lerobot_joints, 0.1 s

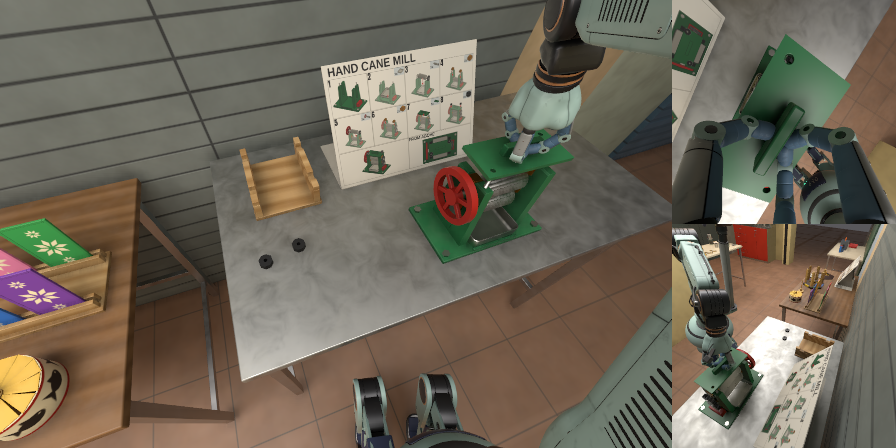R joints 14 6 90 -11 64 154, 469 -168 229, 8 -25 -97, -96 -29 -1, 8, tips 0 -19 133, 3 6 131, -9 7 131. Torso joints 115. Base. Camera 64 206 593, 57 -3 -82, -5 -100 0
{"j1.pos": 14.4, "j2.pos": 6.3, "j3.pos": 90.0, "j4.pos": -10.8, "j5.pos": 64.1, "j6.pos": 153.5, "grip.pos": 6, "thumb_x.pos": 0.0, "thumb_y.pos": -18.8, "thumb_z.pos": 133.0, "index_x.pos": 2.5, "index_y.pos": 6.5, "index_z.pos": 131.0, "middle_x.pos": -8.7, "middle_y.pos": 6.5, "middle_z.pos": 130.5, "t1.pos": 115.1, "forward.pos": 0.0, "left.pos": 0.0, "turn_left.pos": 0.0}

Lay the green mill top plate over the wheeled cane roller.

{"j1.pos": 14.4, "j2.pos": 6.7, "j3.pos": 89.8, "j4.pos": -10.7, "j5.pos": 64.3, "j6.pos": 151.6, "grip.pos": 0, "thumb_x.pos": 0.0, "thumb_y.pos": -0.2, "thumb_z.pos": 119.3, "index_x.pos": -14.8, "index_y.pos": -9.9, "index_z.pos": 109.0, "middle_x.pos": 8.5, "middle_y.pos": -5.3, "middle_z.pos": 112.9, "t1.pos": 115.2, "forward.pos": 0.1, "left.pos": 0.0, "turn_left.pos": 0.0}
